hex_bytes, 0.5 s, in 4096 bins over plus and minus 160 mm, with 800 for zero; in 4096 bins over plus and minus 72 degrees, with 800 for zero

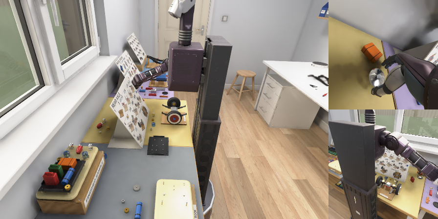R -251 707 1375, 0 100 0, -79 0 61, 64, tips 13 1 104, 20 78 105, 5 78 105, -8 34 56, -18 33 50. Base. Camera 734, 2 50 86, 100 -3 0

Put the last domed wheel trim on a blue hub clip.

8087FD89B8008008004217FF83B8018007ED7F97FF7DA7FE800800800800800800800800800
